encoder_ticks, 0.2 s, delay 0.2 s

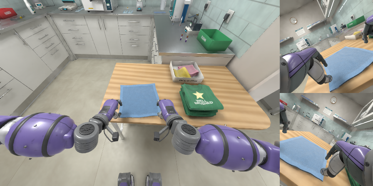R joints 51 52 -74 139 -23 -76 84, 402 -101 865, 41 10 -91, 91 4 41, 20, tips 15 23 124, 15 71 125, 7 44 74, -10 40 66. L joints 84 57 -111 139 -23 -73 109, 402 106 865, 39 -20 -90, -91 7 -41, 20, tips 15 -23 124, 15 -71 125, 7 -44 74, -10 -40 66. Torso joints 435. Base. Head 0 52. Camera 159 0 1311, 62 0 -78, 0 -100 0
2624,2640,1204,3629,1790,1180,3007,20,15,23,124,15,71,125,7,44,74,-10,40,66,3008,2697,785,3625,1787,1217,3283,20,15,-23,124,15,-71,125,7,-44,74,-10,-40,66,435,0,0,2048,2047,2636

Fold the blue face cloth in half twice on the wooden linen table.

2785,2565,1276,3553,2123,1099,2900,24,15,20,124,15,74,125,7,44,74,-10,40,66,3147,2596,876,3553,2178,1162,3168,25,15,-18,124,15,-74,125,7,-44,74,-10,-40,66,434,0,0,2048,2047,2636
